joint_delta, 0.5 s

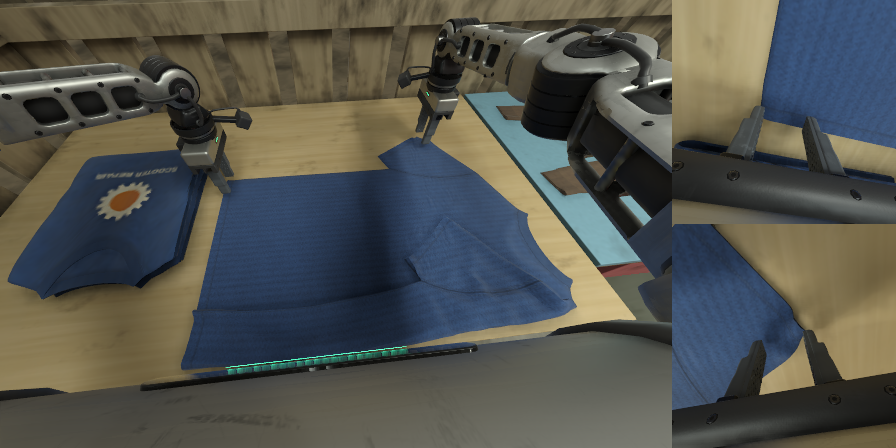R joints 87 18 -109 23 -73 80 -87, 622 -298 832, -1 0 -100, 100 1 -1, 42. L joints 89 40 -101 86 -90 78 -43, 499 210 832, 0 0 -100, -100 -2 0, 42. Torso joints 354. Base. Head -6 57. Camera 109 -7 1213, 54 -5 -84, -10 -99 0

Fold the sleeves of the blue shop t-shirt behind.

R504527499554498487519504 L494502499501497493500504 B500500500 E500499
